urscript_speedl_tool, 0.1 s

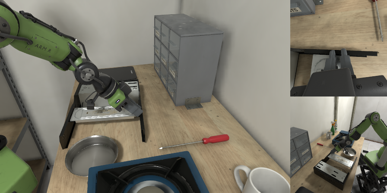R -37 397 538, 61 77 19, 29 0 -96, 13. Camera 1335, -1 54 84, 100 2 0

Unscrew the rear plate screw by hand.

speedl(in_tool([0.000, 0.002, -0.001, -0.45, 0.00, 0.55]), a=5)
rq_move(220)
